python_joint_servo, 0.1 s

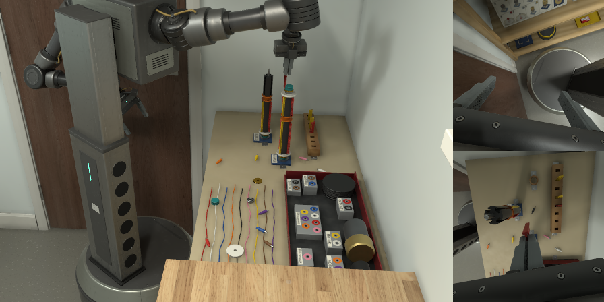R joints 121 63 -120 117 -74 11 -86, 456 -407 1089, 9 11 -99, 75 -66 0, 3. L joints -29 28 -68 136 56 -60 106, 134 105 808, 30 -34 -89, -95 -18 -25, 110. Torso joints 819. Base. Camera -969 -1387 1814, 63 57 -53, 67 -74 1
right.servo_j([2.119, 1.098, -2.091, 2.045, -1.296, 0.195, -1.500])
right.gripper.move(0.003)
left.servo_j([-0.506, 0.492, -1.180, 2.377, 0.969, -1.046, 1.843])
left.gripper.move(0.110)
torso.move(0.819)
base.move(0.000, 0.000, 0.000)

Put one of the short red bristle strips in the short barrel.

right.servo_j([2.191, 1.041, -2.091, 2.070, -1.307, 0.303, -1.749])
right.gripper.move(0.000)
left.servo_j([-0.500, 0.498, -1.187, 2.372, 0.961, -1.043, 1.861])
torso.move(0.821)
